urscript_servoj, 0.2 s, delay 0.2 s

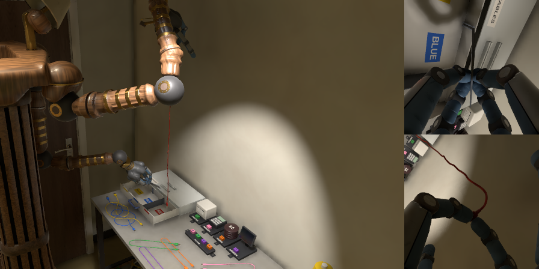R joints 53 101 -30 108 97 -111 59, 596 -261 1040, 58 25 -78, 81 -7 58, 4, tips 0 -11 163, 116 0 177, 0 12 163, -116 0 177. L joints -18 -7 -9 104 -22 -61 -86, 620 52 156, 65 2 -76, 35 88 32, 3, tips 0 12 177, 11 -1 178, 1 -11 178, -10 1 178. Torso joints 676. Base. Camera -294 -1619 1277, 57 72 -38, 80 -60 6
servoj([0.9193, 1.7585, -0.5215, 1.8846, 1.6929, -1.9411, 1.0325]) # right
rq_move(250) # right
set_thumb([0.000, -0.011, 0.163]) # right
set_index([0.116, 0.000, 0.177]) # right
set_middle([0.000, 0.012, 0.163]) # right
set_ring([-0.116, 0.000, 0.177]) # right
servoj([-0.3213, -0.1219, -0.1571, 1.8091, -0.3849, -1.0726, -1.5033]) # left
rq_move(251) # left
set_thumb([0.000, 0.012, 0.177]) # left
set_index([0.011, -0.001, 0.178]) # left
set_middle([0.001, -0.011, 0.178]) # left
set_ring([-0.010, 0.001, 0.178]) # left
set_torso([0.676])
set_base([0.000, 0.000, 0.0000])

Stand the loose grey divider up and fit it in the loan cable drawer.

rq_move(255) # right
set_thumb([0.000, -0.003, 0.157]) # right
set_index([0.115, 0.000, 0.177]) # right
set_middle([0.000, -0.001, 0.153]) # right
servoj([-0.2637, -0.0962, -0.1494, 1.8254, -0.2746, -1.1957, -1.1692]) # left
rq_move(255) # left
set_thumb([0.001, -0.009, 0.163]) # left
set_index([-0.023, 0.002, 0.152]) # left
set_middle([-0.002, 0.022, 0.153]) # left
set_ring([0.022, -0.004, 0.153]) # left
